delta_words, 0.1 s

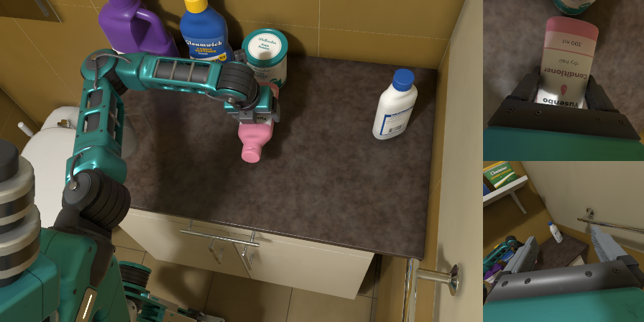R -70 662 9, 70 7 71, 68 24 -69, 94. L -82 954 584, 12 97 22, 99 -9 -13, 75. Camera 1045, -11 89 44, 99 13 0

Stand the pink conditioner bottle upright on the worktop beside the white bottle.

R right 0 L right 3 up 4 near 1 ccw 1 close 8
